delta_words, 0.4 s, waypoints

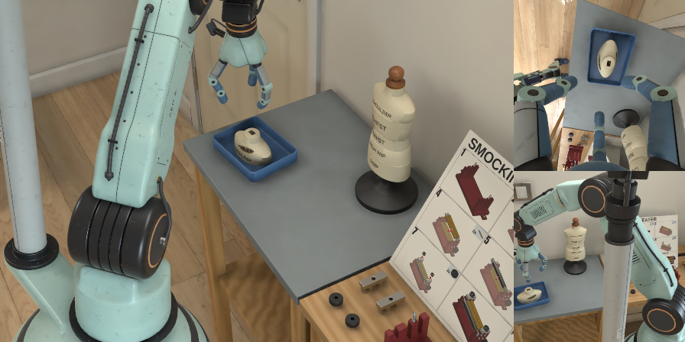R -63 1018 1380, 0 100 0, 97 0 24, 74, tips 0 -45 146, 39 23 146, -39 22 146. Base. Camera 1206, -3 67 75, 100 4 0

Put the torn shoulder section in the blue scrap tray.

done
